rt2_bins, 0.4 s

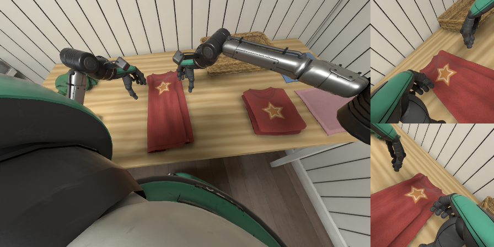R 475 226 121, -12 10 -99, 59 81 1, 68, tips 15 5 125, 21 88 125, 4 88 125, -12 89 122, -28 90 109. L 368 390 123, 3 -13 -99, -97 -24 0, 68, tips 15 -5 125, 21 -88 126, 4 -89 125, -13 -89 122, -28 -90 109. Base. Head 26 54. Camera 111 32 492, 43 25 -87, 43 -90 -5

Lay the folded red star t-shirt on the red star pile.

0 123 133 114 127 126 128 72 128 128 128 128 128 128 128 129 128 128 129 128 128 128 128 129 123 113 130 129 128 71 128 129 128 128 128 128 128 128 128 128 128 128 128 127 127 128 128 128 128 128
